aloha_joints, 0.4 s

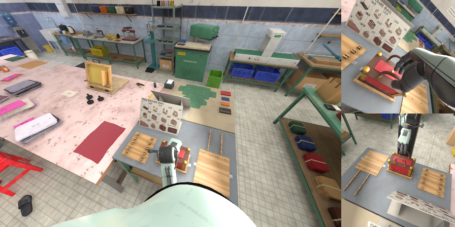R joints -31 -10 139 -17 -95 22, 424 159 221, 0 0 -100, 100 4 0, 32, tips 19 31 149, 31 82 150, 8 81 150, -13 49 75. Torso joints 767. Base. Head 23 46. Camera 104 32 940, 64 27 -72, 39 -92 0
[-0.541, -0.166, 2.419, -0.291, -1.663, 0.386, 0.27, 0.019, 0.031, 0.149, 0.031, 0.082, 0.150, 0.008, 0.081, 0.150, -0.013, 0.049, 0.075, 0.767, 0.000, 0.000, 0.000, 0.401, 0.798]

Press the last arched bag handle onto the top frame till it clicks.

[-0.541, -0.130, 2.458, -0.294, -1.736, 0.364, 0.38, 0.019, 0.023, 0.149, 0.031, 0.089, 0.150, 0.008, 0.089, 0.150, -0.013, 0.048, 0.080, 0.767, 0.000, 0.000, 0.000, 0.400, 0.798]
